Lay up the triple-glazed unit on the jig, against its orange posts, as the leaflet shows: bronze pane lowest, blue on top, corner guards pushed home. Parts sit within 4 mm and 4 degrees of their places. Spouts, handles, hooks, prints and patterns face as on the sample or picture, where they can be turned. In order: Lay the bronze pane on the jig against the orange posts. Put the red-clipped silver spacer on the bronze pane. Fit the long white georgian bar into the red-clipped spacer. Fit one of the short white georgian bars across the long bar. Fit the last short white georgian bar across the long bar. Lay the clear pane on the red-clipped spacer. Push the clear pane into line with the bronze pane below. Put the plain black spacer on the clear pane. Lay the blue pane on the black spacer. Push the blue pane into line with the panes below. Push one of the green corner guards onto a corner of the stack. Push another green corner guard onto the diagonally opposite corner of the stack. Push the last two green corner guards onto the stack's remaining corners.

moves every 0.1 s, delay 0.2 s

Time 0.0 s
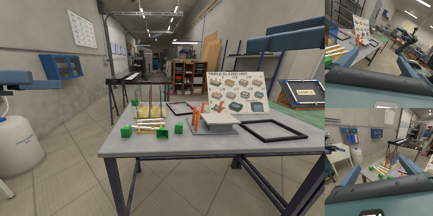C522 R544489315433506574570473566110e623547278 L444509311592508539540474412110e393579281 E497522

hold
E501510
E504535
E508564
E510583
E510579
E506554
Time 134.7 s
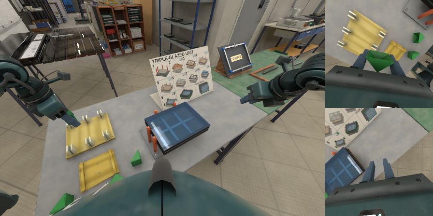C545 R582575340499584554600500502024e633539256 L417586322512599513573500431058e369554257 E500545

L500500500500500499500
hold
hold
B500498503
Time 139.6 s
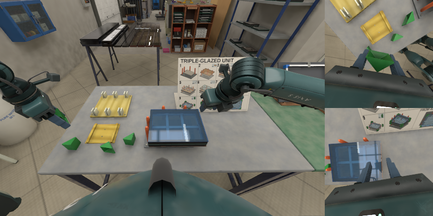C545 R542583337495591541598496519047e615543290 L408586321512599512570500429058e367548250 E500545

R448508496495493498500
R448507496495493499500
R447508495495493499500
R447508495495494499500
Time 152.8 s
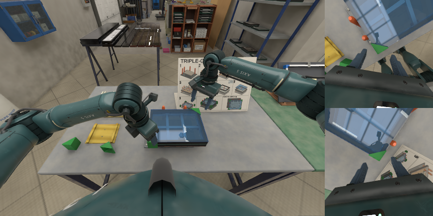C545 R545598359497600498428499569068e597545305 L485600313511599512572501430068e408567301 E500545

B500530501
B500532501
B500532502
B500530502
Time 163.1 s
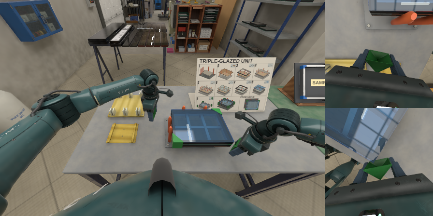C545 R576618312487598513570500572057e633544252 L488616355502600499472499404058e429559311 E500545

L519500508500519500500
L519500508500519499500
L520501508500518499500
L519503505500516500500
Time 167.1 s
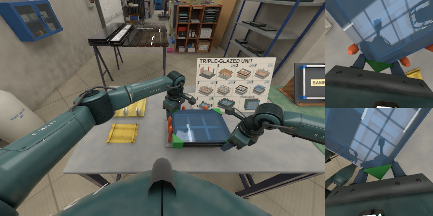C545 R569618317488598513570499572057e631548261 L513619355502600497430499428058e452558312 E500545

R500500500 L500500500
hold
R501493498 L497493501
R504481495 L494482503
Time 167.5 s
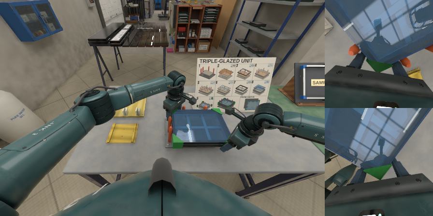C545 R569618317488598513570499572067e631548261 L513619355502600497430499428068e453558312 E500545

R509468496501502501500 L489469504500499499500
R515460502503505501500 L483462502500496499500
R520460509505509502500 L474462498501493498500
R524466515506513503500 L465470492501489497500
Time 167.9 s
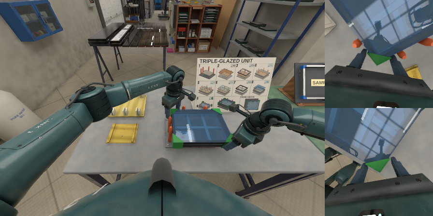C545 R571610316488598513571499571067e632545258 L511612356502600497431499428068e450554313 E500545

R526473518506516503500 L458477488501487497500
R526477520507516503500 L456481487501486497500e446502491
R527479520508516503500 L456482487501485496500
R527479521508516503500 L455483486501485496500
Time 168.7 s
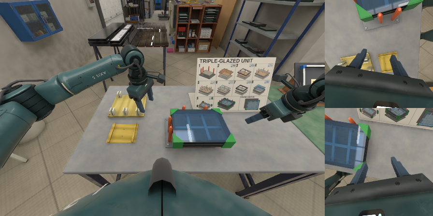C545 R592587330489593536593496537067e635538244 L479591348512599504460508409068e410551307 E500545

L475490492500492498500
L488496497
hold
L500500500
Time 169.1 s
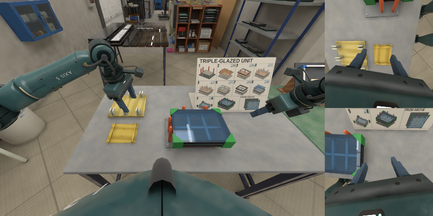C545 R596583333492591541596496529067e635537243 L464584343516598508477511403068e395549298 E500545

hold
hold
hold
hold
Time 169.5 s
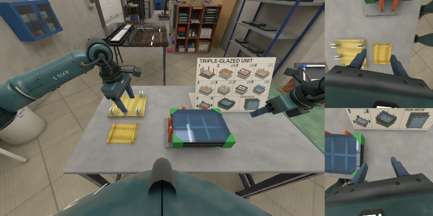C545 R596584333492591541596496529067e635537243 L463584343515599507477511403068e395549298 E500545

hold
hold
hold
hold
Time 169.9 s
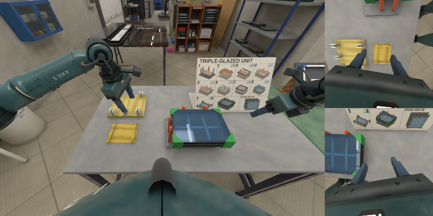C545 R596584333492591541596496529067e635537243 L463584343515599507477511403068e395549298 E500545

hold
hold
hold
hold
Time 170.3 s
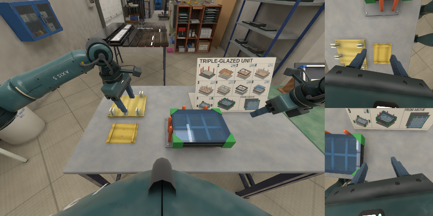C545 R596584333492591541596496529067e635537243 L463584343515599507477511403068e395549298 E500545

done
